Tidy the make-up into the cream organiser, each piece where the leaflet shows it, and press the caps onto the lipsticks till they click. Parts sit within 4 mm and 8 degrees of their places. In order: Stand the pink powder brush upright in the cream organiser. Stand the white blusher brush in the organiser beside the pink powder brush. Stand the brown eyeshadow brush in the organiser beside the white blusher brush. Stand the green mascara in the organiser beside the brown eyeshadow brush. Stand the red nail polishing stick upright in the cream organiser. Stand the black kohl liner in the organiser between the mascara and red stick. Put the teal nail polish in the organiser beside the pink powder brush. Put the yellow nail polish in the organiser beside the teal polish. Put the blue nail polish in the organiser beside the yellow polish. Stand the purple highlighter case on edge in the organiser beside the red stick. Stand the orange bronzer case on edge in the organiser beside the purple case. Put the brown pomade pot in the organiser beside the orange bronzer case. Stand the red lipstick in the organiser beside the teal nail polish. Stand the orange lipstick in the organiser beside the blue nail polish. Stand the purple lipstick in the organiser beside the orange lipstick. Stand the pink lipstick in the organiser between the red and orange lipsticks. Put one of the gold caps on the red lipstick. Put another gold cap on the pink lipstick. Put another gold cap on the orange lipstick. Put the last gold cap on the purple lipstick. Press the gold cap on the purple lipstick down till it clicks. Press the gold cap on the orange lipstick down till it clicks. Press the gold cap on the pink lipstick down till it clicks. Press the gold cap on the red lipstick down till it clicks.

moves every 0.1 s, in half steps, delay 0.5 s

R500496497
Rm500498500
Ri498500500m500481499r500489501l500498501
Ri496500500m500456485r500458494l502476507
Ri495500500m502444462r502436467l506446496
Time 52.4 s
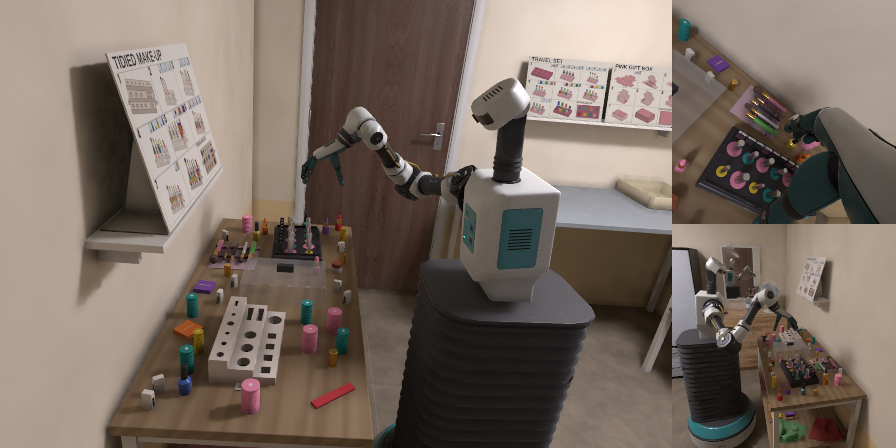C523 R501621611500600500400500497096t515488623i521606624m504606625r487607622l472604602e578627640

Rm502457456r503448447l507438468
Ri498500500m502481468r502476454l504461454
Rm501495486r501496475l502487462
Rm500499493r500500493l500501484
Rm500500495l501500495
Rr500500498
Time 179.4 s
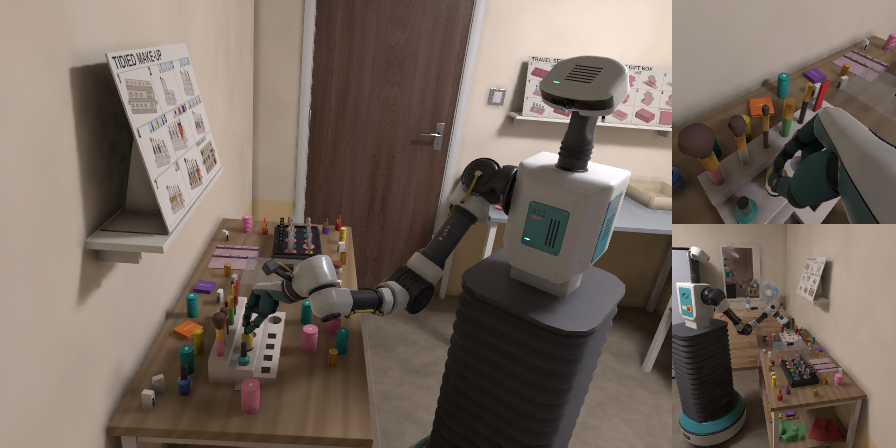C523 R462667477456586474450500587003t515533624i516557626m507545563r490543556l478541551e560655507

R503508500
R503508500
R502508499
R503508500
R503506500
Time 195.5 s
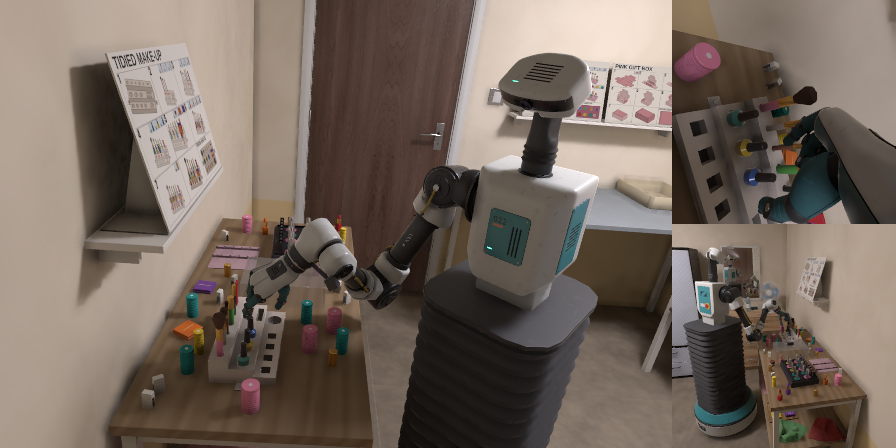C523 R470659481479592532416499445043t515507625i515587625m507543574r490541566l479539560e542663525

B475470453
B479474459
B485480469
B491488481
hold
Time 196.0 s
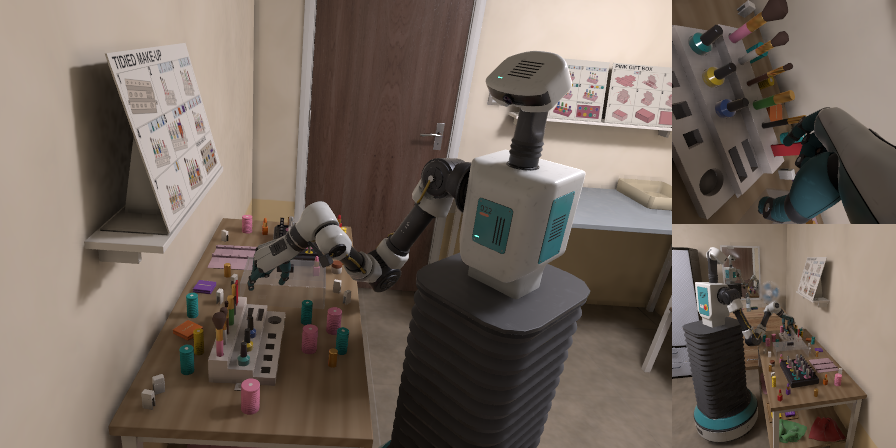C523 R469659520483592534409499458043t515507625i515587625m507543574r490541566l479539560e548663555

hold
hold
hold
hold
hold
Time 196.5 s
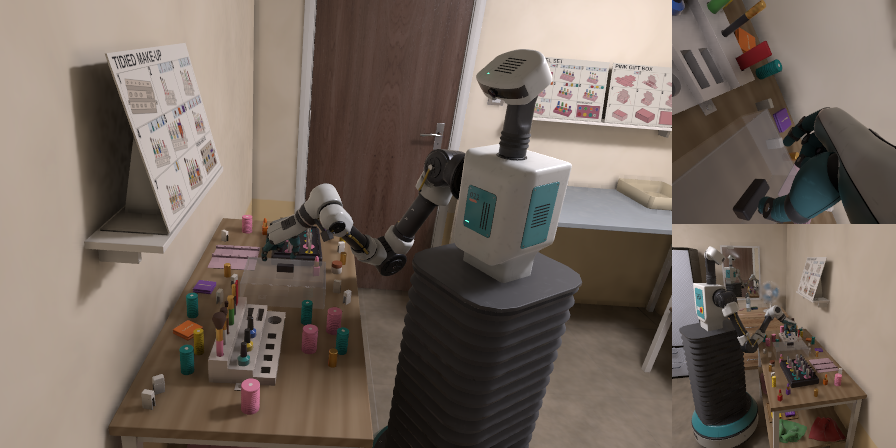C523 R473659549487593536405499468043t515507625i515587625m507543574r490541566l479539560e553664570

hold
R503496497
hold
hold
R481496505487504500500
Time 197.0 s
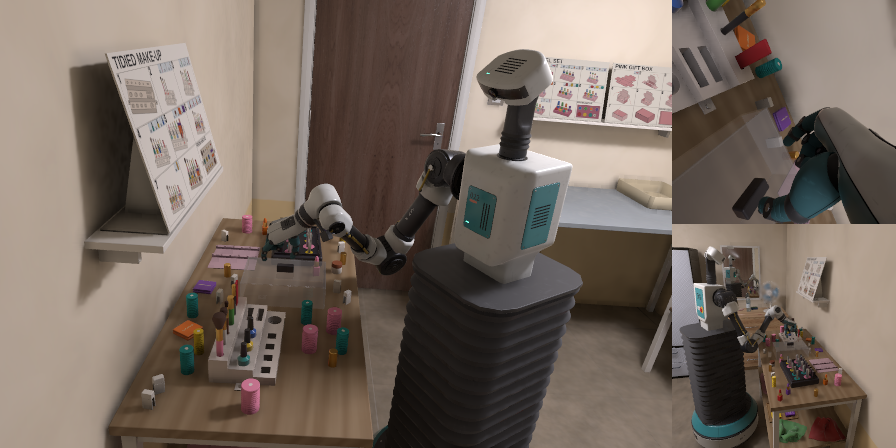C523 R472659548487592536405499468043t515507625i515587625m507543574r490541566l479539560e553663571

R458496512473508499500
R436496520459512495500
R424496522451514494500
R416494524445516494500
R410496523440518493500
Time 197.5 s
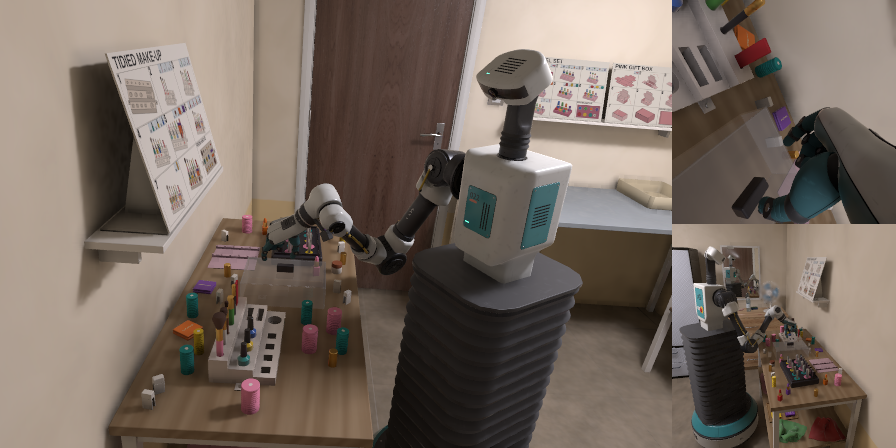C523 R472659548487593536405499469043t515507625i515587625m507543574r490541566l479539560e552662574

R406498524437520493500
R404504526435520494500
R403524527436520496500
R408548527439520496500
R416570524445518497500
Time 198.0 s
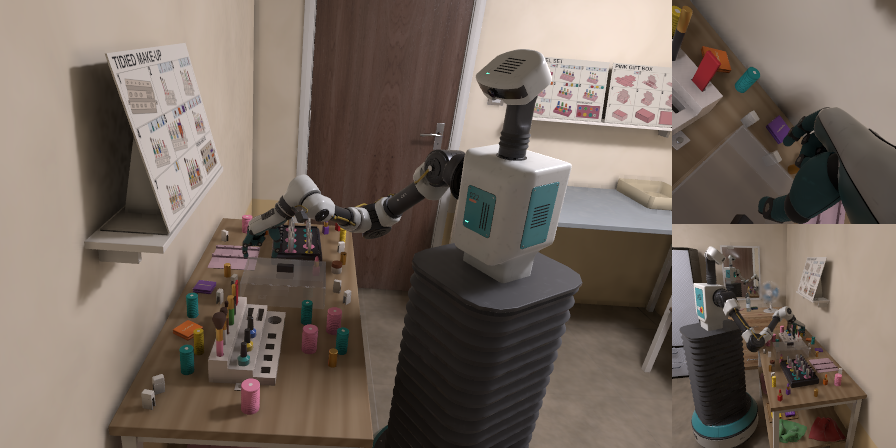C523 R455659552494600500402494481043t515507625i515587625m507543574r490541566l479539560e541639604

R426580520452516496500
R440576516462514498500
R455564512470512499500
R475538505482508500500
hold
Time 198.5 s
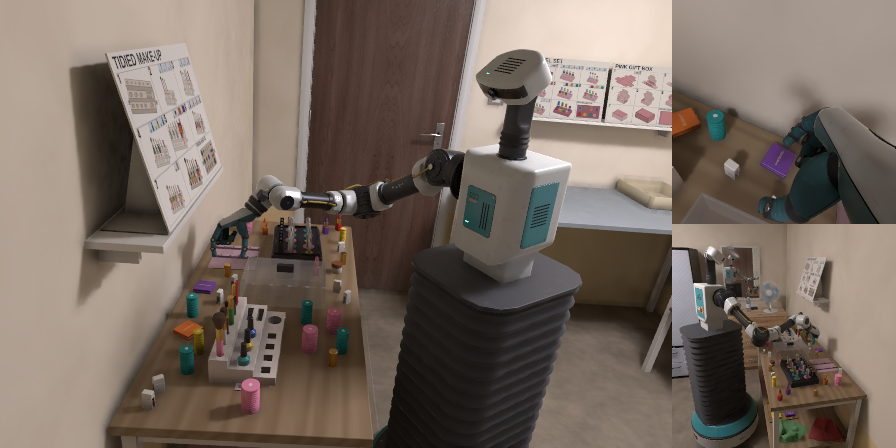C523 R433664556497589455400496498043t515507625i515587625m507543574r490541566l479539560e536635603

hold
hold
hold
hold
R502496499
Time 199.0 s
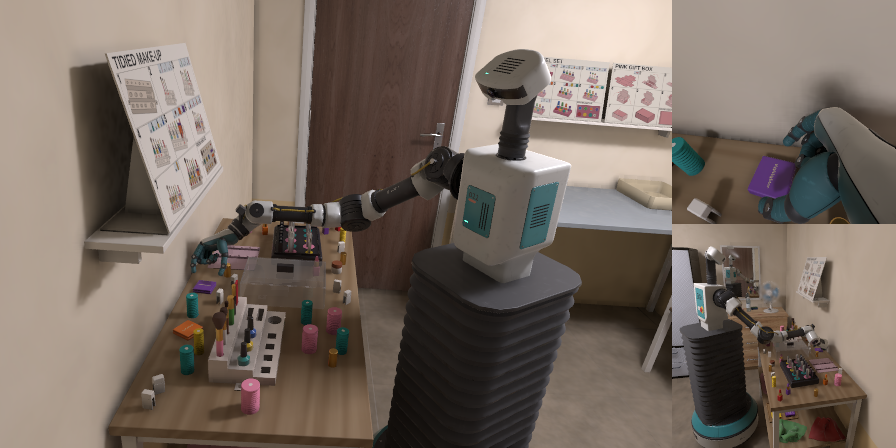C523 R419680559494571430400500509043t515507625i515587625m507543574r490541566l479539560e527638589

hold
R504494499
hold
R504494499
hold
hold
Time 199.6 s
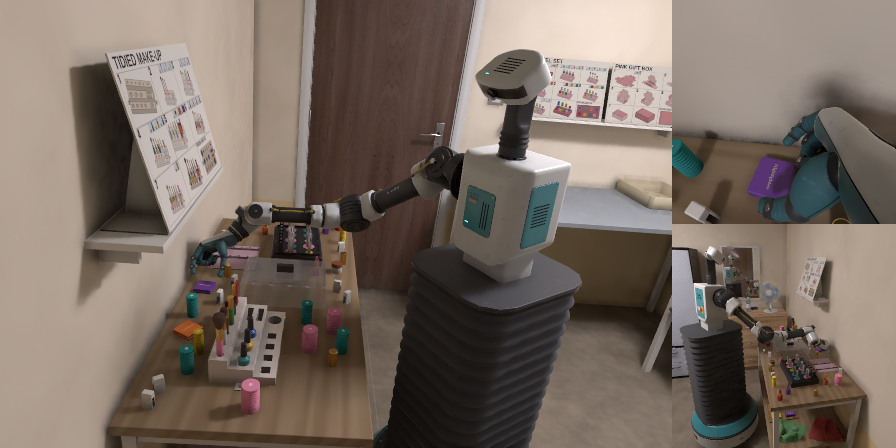C523 R419681559494571430400500509043t515507625i515587625m507543574r490541566l479539560e527638589

R503516497
R503536497
R503544497
R503532500
R504516499
hold
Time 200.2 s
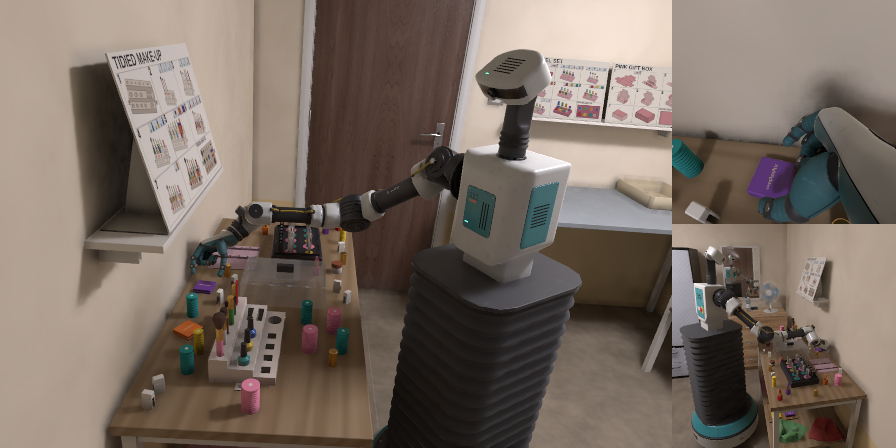C523 R419681559494571430400500509043t515507625i515587625m507543574r490541566l479539560e527638588

hold
hold
hold
hold
R504496502
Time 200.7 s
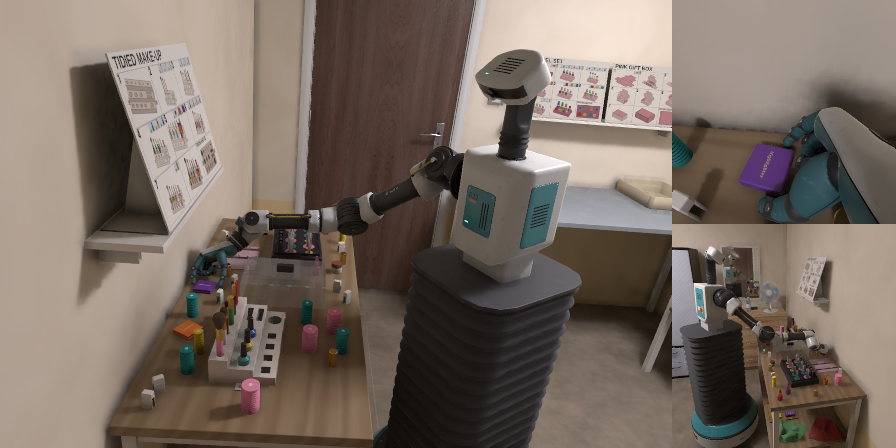C523 R419689559494571429400500509043t515507625i515587625m507543574r490541566l479539560e525639584

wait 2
R504494499
hold
Rt500503500i500495500
hold
Rt500503500i500495500
Rt500503500i500495500
Rt500503500i500495500
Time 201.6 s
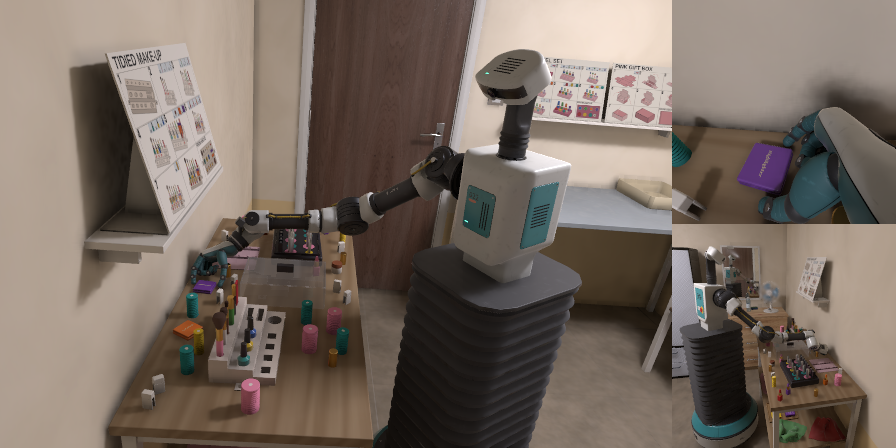C523 R419690559494571430400500509043t515507625i515587625m507543574r490541566l479539560e526639585

Rt500503500i500495500
Rt500503500i500495500
Rt500502500i500498500
Rt500507499i500493499m500500498r500500498l500500499
Rt500512499i501489499m500500497r500500497l500500497
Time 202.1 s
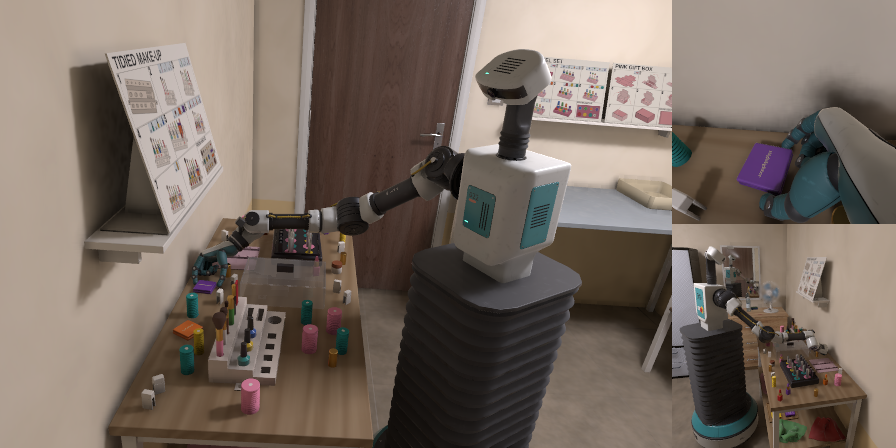C523 R419690559494571430400500509035t515511625i515579625m507543574r490541566l479539560e526639585

R503490497t501513499i502488498m500500497l501500497
R503470497t501514499i502486498m500500497r500500497
R507444499501500502500m500500497r500500497l501501497
R524422498503498503500m500500497
R545410494505496506500t501514498i501486498m500500497r500500497
R562408487509492508500m500500497r500500497l500500498
R573410478516488513500
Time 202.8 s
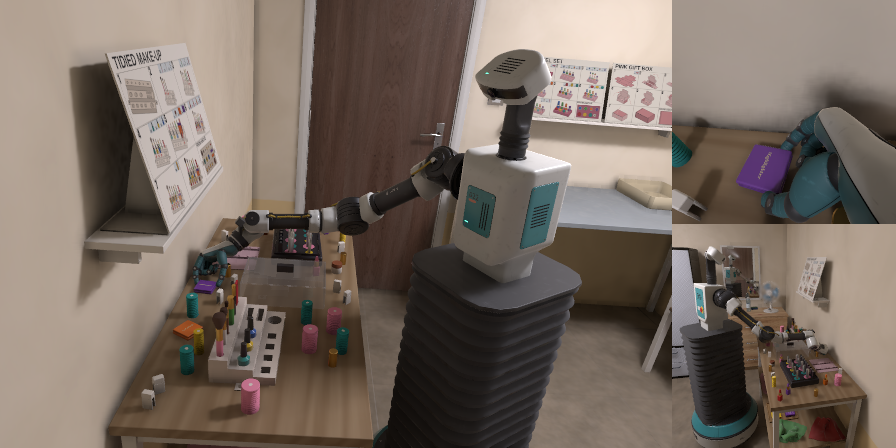C523 R419688559494571430400500509033t515512625i516576625m507544571r490541563l479539557e526639585

R574428464524478519500m500500497r500501497l500500498
R569444452532470526500
R561462449537468529500
R553474451537470529500m500501498r499501499l500501499
R547484453534470529500
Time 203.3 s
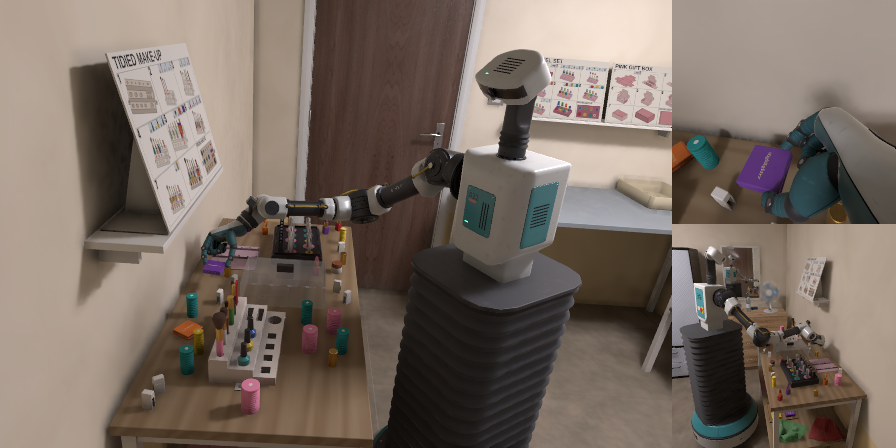C523 R429668558492575435400494505032t515513624i515576625m507544566r490541559l479540553e538634605

R542488457533470527500
R539492457533470527500
R538494458532472526500
R535494460531474524500
R535496460532474526500
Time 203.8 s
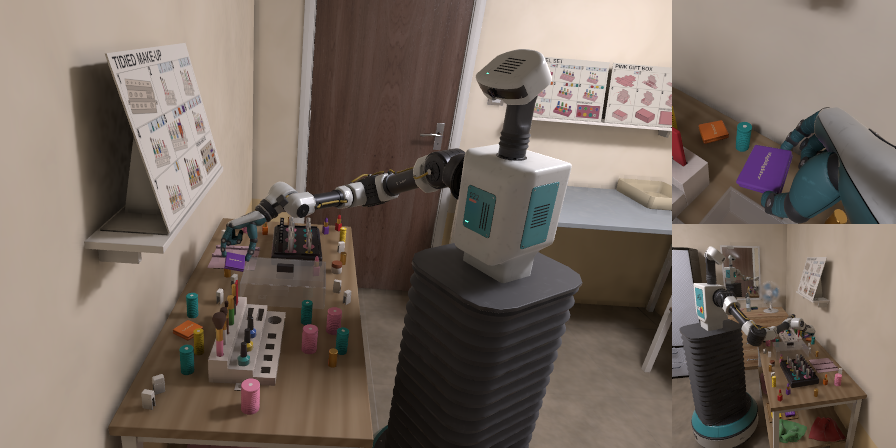C523 R444660547486589457407473475033t515513624i515576625m507544563r490542556l479541551e543628615

R533498459532474526500
R533498459531474524500
R532498457533474524500
R532500457535472526500
R531504456535472526500
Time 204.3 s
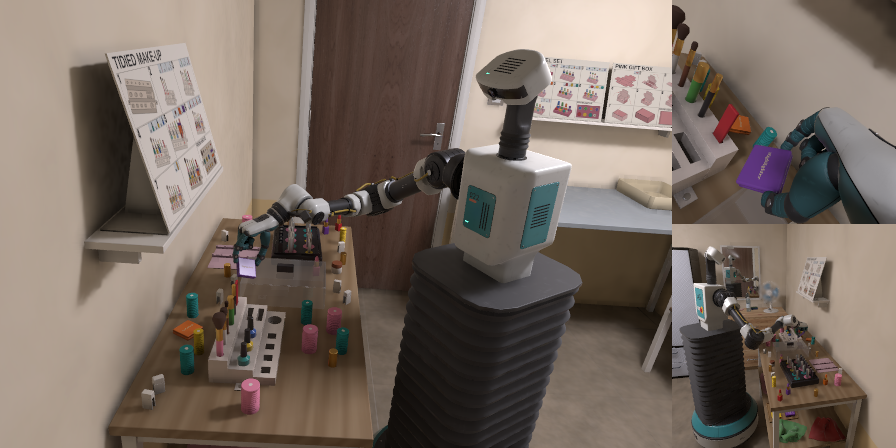C523 R452659538472594479424465446033t515513624i515576625m507545563r490542556l478541551e547637610

R529504457534472529500
R526506457534472529500
R525510458537470529500t502514499r500501499l500501500
R521514456537470529500
R515518456537470529500
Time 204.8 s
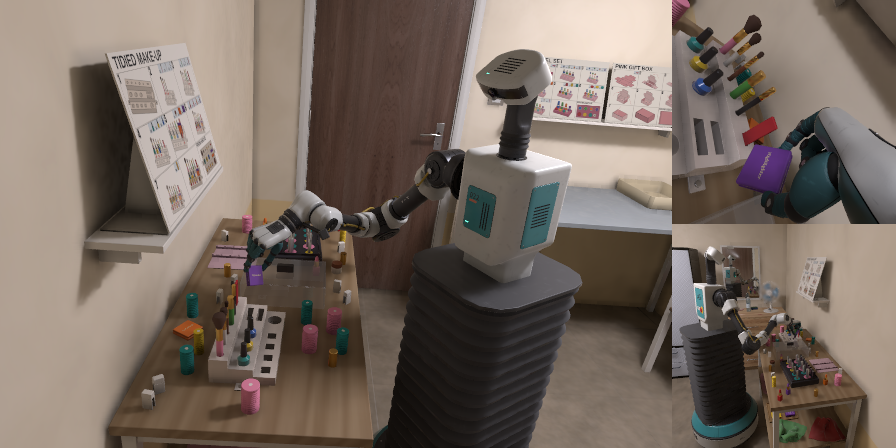C523 R460660529454589496447470421033t515513624i515576625m507545563r490542556l478541551e552653595

R508520460536472527500
R499524464533474524500
R494524468529476522500
R494522471525478521500
R495518475521482519500
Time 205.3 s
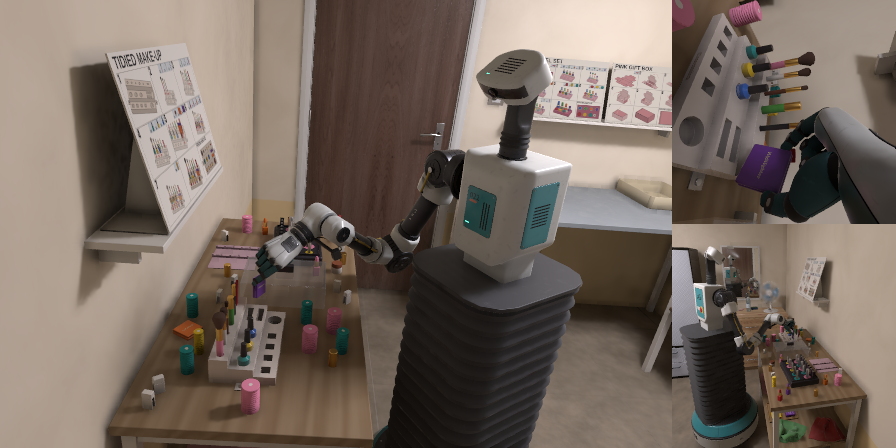C523 R464663519433574508475487404033t516512624i515576625m507545563r490543556l478542551e562666571

R497514481516486513500
R498506488509492508500
hold
hold
hold
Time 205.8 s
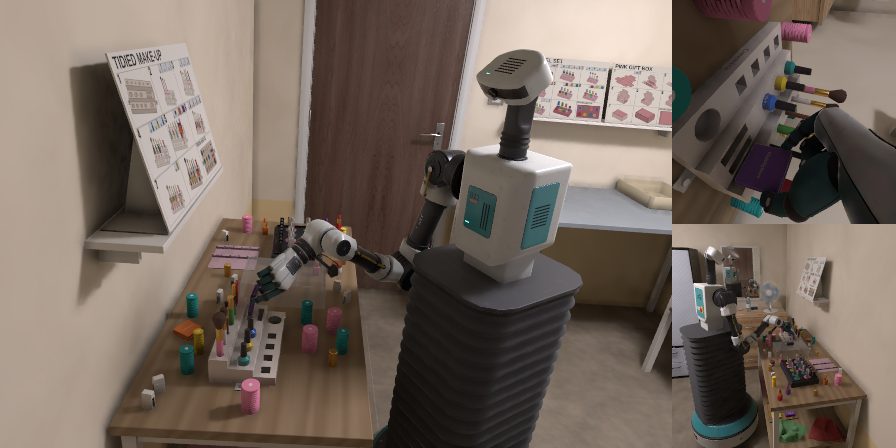C523 R462668511418557509495508400033t516513625i515576625m507545563r490543556l478542551e567669557

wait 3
R502498499
hold
Rt499514498
hold
hold
R502498499503498500500
R502500496506498500500
R502502493507498499500
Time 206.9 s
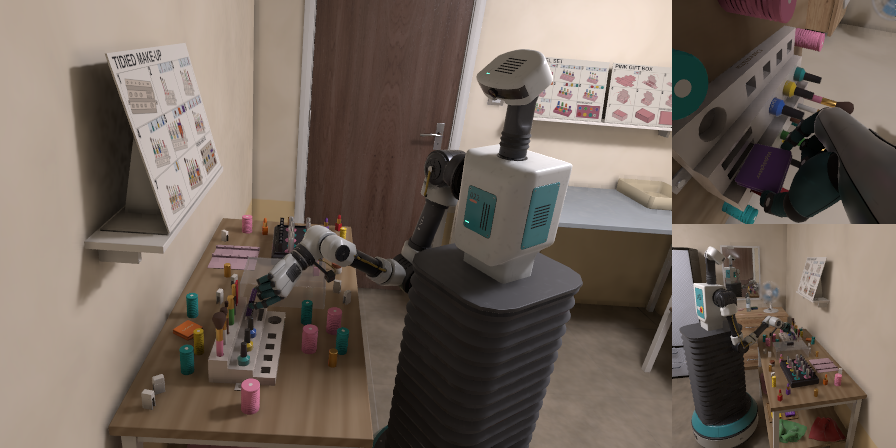C523 R462670510416554508498512401033t516513625i515576625m507545563r490543556l478542551e568670555

R503504495
hold
R505500496
R505498496
R503500497497500497500t502514499
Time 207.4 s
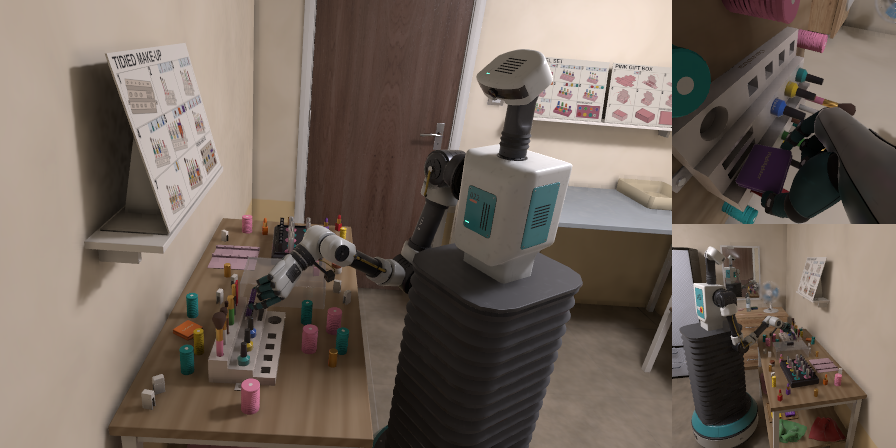C523 R462670509416554509499514401033t515513624i515576625m507545563r490543556l478542551e568669555

R500500500495500491500
R497500503491500486500
R493502504490500485500
R493504504491500486500
R495504504493500485500
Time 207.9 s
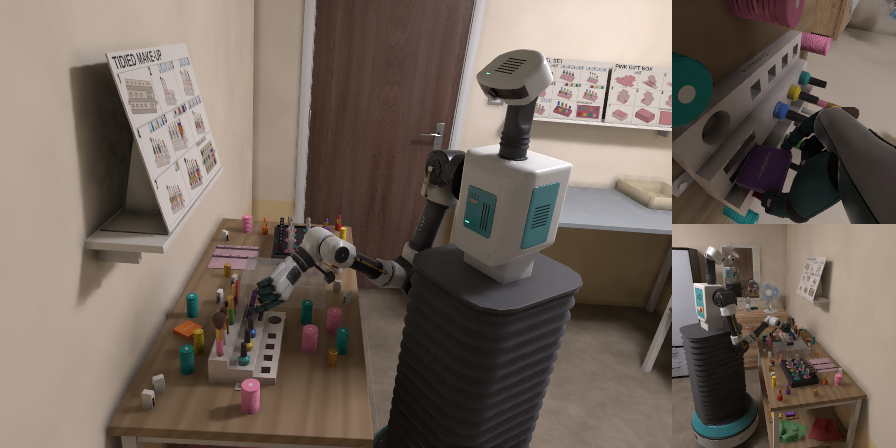C523 R462671509417555509499515401033t515513624i515576625m507545563r490543556l478542551e568670553

R497504503494500487500
R497506503495500491500
R497508503495500494500
R498508501496500495500
R498506501496500495500
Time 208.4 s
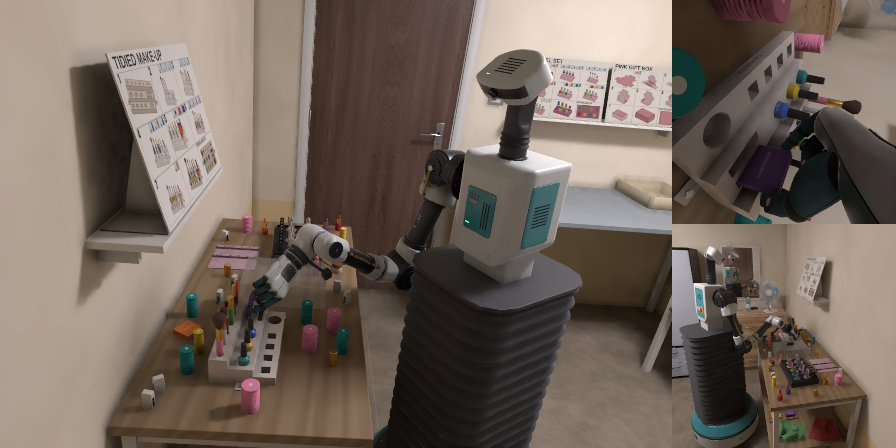C523 R461673509423564505501509400033t516513625i515576625m507545563r490543556l478542551e563668558

R500504500496500495500
Rt499514498
hold
hold
Rt501510499i501490498
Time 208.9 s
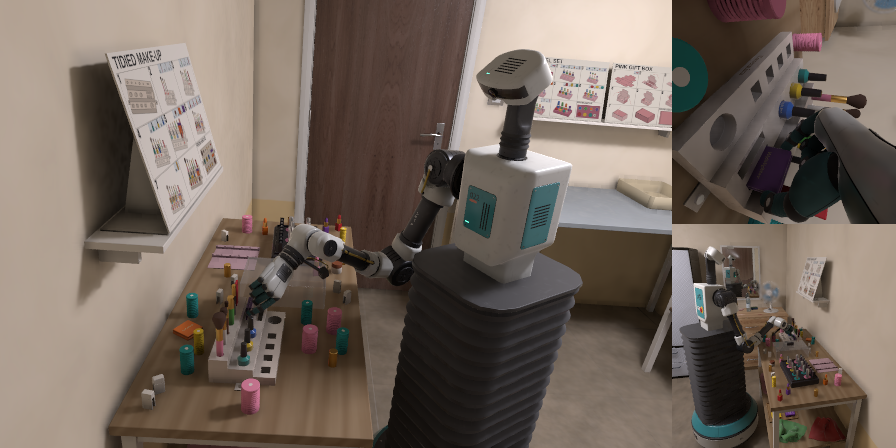C523 R460676510428570502501504400033t516512625i515576625m507545563r490543556l478542551e559667562

R503496500t501503500i500497500
R503494500t501499500i500501500
R502492499t500497500i500503500
Rt500495500i500506500m500500501r500500501
R502490499t499492500i500510500m500499505r500499502l500500503
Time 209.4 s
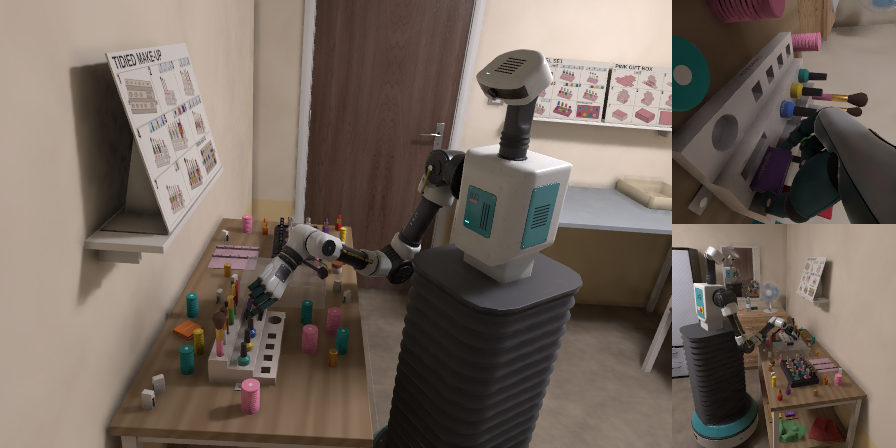C523 R459676510429571501501503400033t515512624i515576625m507545563r490543556l478542551e559667563

R503472500t500496500i500507500m500499506r500498506l501498505
R502448499t500499500m500500506r500499504l500499503
R499416498t500502500m500500506r500497504l501498505
R495396497500502497500m500500505r500498503
R489380496499506496500m500500504r500498503
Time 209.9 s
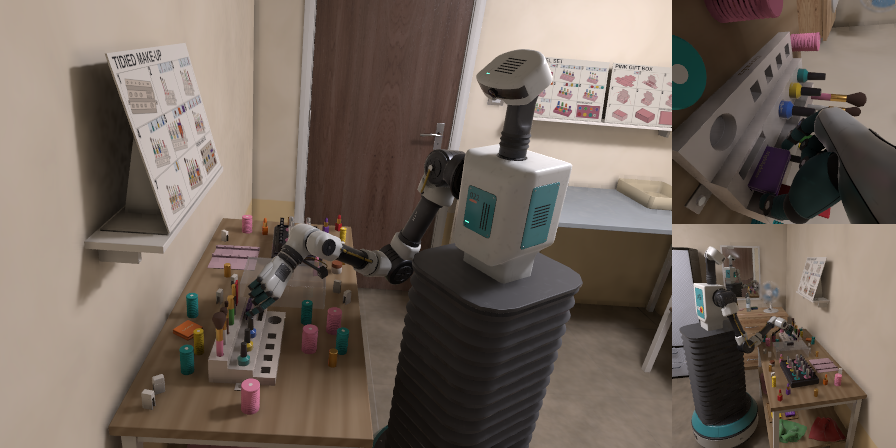C523 R459676510429571501501503400039t515508624i515581626m507545563r490543556l478542551e558667563

R482384491498510491500r500500502l500500502
R464404486496516485500
R445426481492524478500r500501501
R434454477491528474500r500501501
R434476477491530474500r500501501
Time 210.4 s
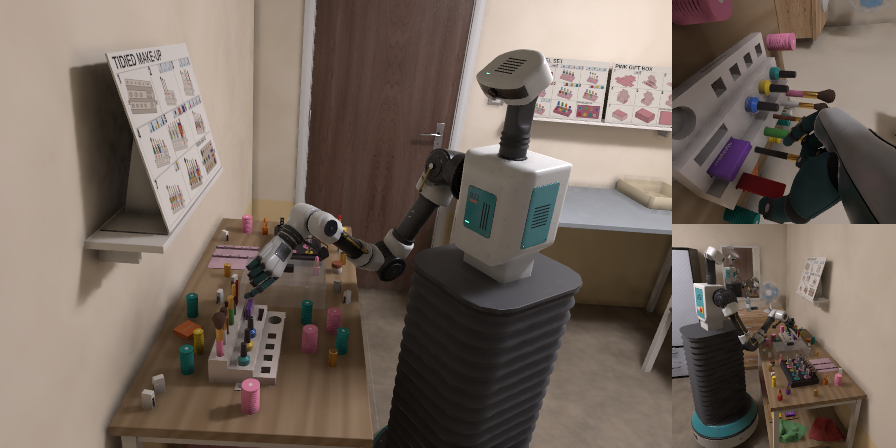C523 R458655510430572502500502400044t515507624i515587626m507544573r490539563l479539558e548663561

R434498477491530474500r500501501
R434518480491530474500
R434546480492528475500r500500501
R439570480492526478500
R450594484493522482500
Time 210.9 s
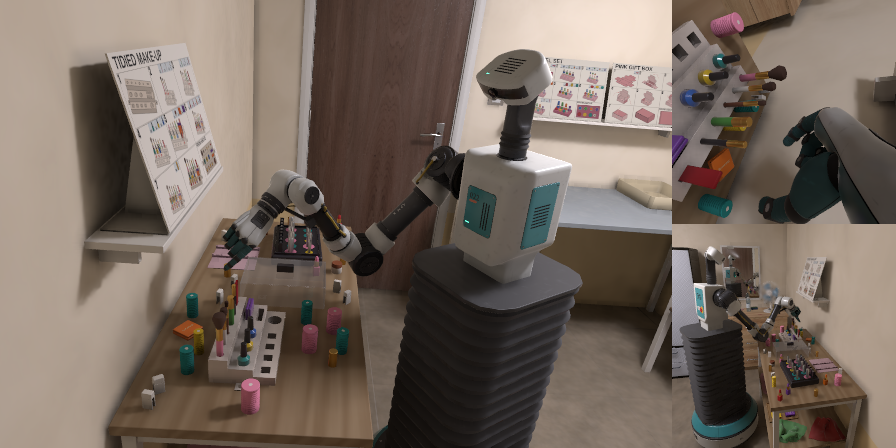C523 R445640506446584510480498402044t515507624i515587625m507544574r490540565l478539559e529651545

R461604488494518487500
R471612490497514490500
R477606491496512493500
R482592494498510494500
R487570497497508497500
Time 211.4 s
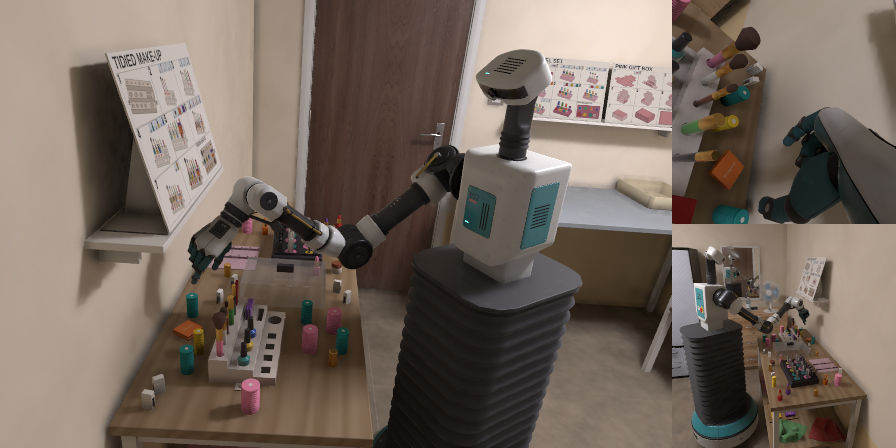C523 R430654501468594514458499409044t515507624i515587625m507544574r490540566l478539559e522641536

R494538500
R502514499
hold
hold
R503496500500500500500
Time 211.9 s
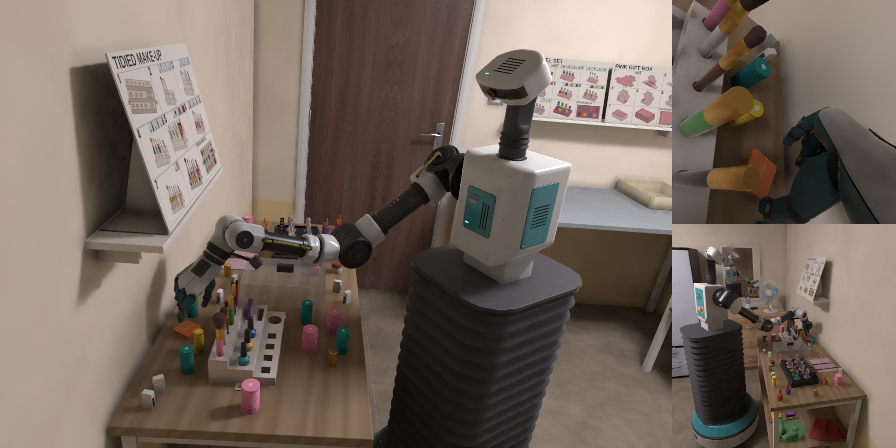C523 R424678499478597514449500414044t515507624i515587625m507544574r490540566l478539559e521640534

R503508500500498500500
R501528502
R501542502500496500500
R503540500
R503524500
hold
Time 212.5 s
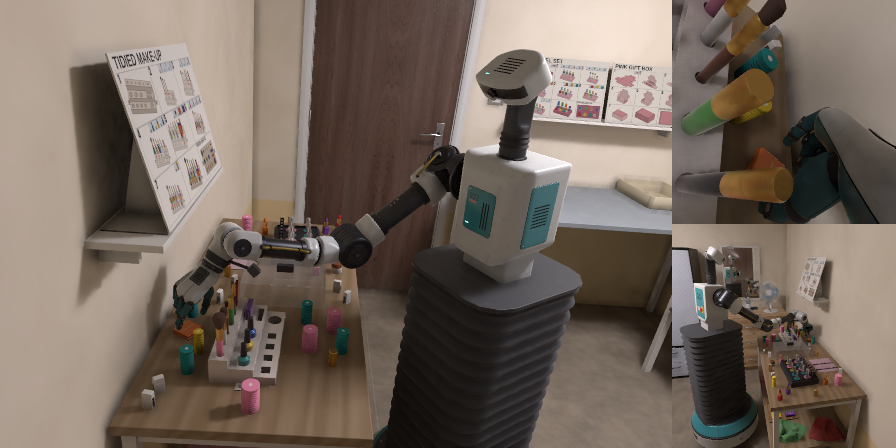C523 R424680499478597513448500414044t515507624i515587625m507544574r490540566l478539559e521640534

hold
hold
Rt500504500i500495500
hold
Rt500504500
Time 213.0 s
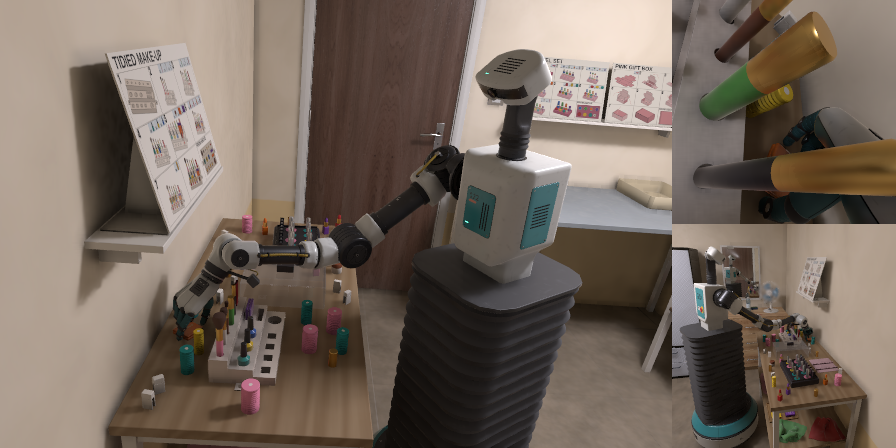C523 R423689499478597513450500413044t515507624i515587625m507544574r490540566l478539559e521640534

Rt500504500i500495500
Rt500504500i500495500
Ri500495500
Rt500499500i500499500
Rt500504500i500495500r500500499
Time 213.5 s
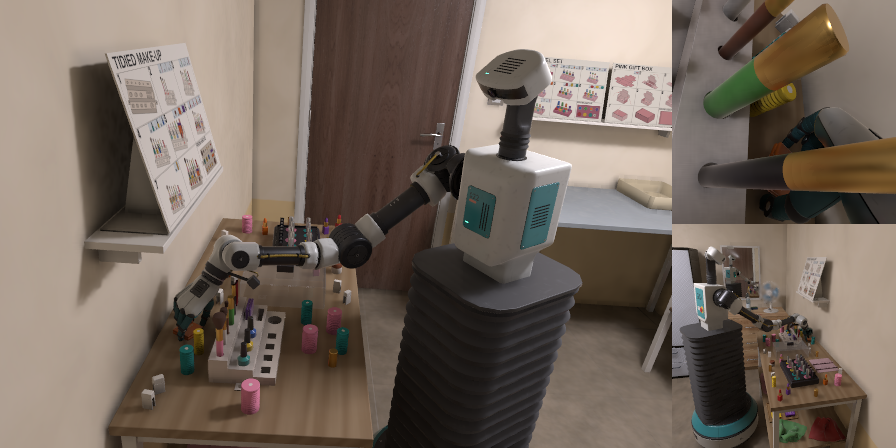C523 R423689499478597513450500413038t515510624i515582625m507544574r490540566l478539559e521640534

Rt501509499i501491499m500500497r500500497l501500498
Rt501514498i501487498
R504482499m500500497r500500497l501500497
R504456499t500514498i501486498m500500497r500500497
R510424497m500500497r500500497l501500498
R523398494m500500497r500500497l500500498
R536386490m500500497r500500497l500500498
R544384487
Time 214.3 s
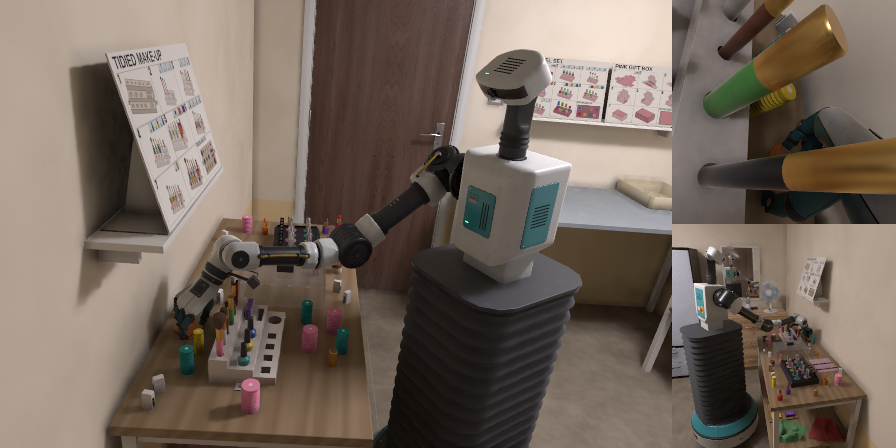C523 R423689499478597513450500413032t515513624i515578625m507544572r490540564l479539558e521640534

R547386487m500500497r500501497l500501498
R552388488
R552402493m500500497l500501498
R550422497502498499500
R538452499m500501498r499501499l500501499
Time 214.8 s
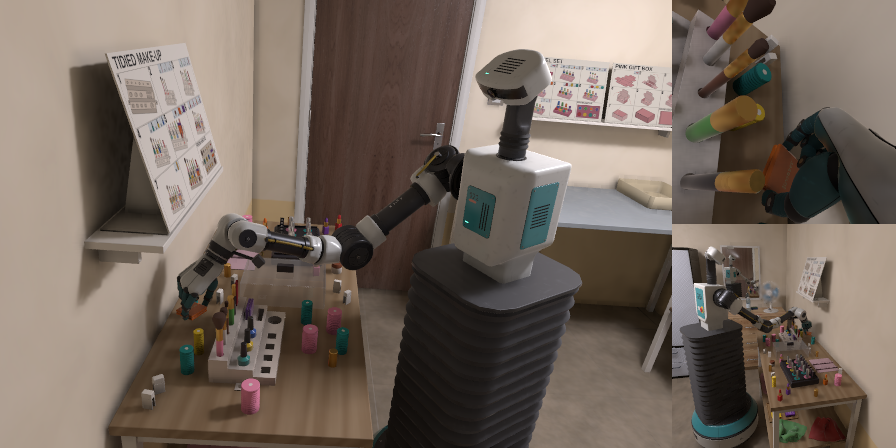C523 R428668498477596513450500413032t515514624i515578625m507544567r490540559l479539554e523642534

R520476499
hold
Rr500502499l500501499
hold
B500500501
